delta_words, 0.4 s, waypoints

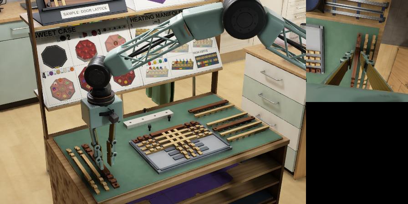R -172 879 1282, 0 100 0, -87 0 -49, 26. Base. Camera 950, 0 45 89, 100 0 0

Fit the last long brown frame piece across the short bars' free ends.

R down 30 away 1 tipaway 0 B500500500
